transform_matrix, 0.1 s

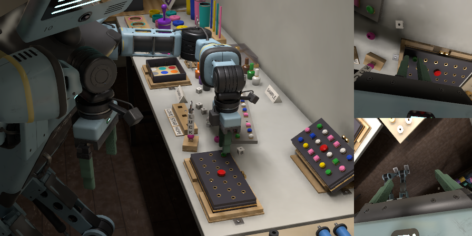R 332 -315 260, 0 0 -100, 0 -100 0, 110. L 526 101 73, 0 0 -100, 45 -89 0, 23. Base. Camera 670 -1060 827, -21 84 -50, 97 24 0
right matrix: 1.000 0.000 0.001 0.332 0.000 -1.000 0.000 -0.315 0.001 0.000 -1.000 0.260; gripper: 0.110
left matrix: 0.894 0.447 -0.002 0.526 0.447 -0.894 0.001 0.101 -0.001 -0.002 -1.000 0.073; gripper: 0.023
base: 0.000 0.000 0.000

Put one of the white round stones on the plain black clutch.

right matrix: 1.000 0.000 0.001 0.332 0.000 -1.000 0.000 -0.314 0.001 0.000 -1.000 0.260
left matrix: 0.906 0.423 -0.002 0.526 0.423 -0.906 0.001 0.136 -0.001 -0.002 -1.000 0.083
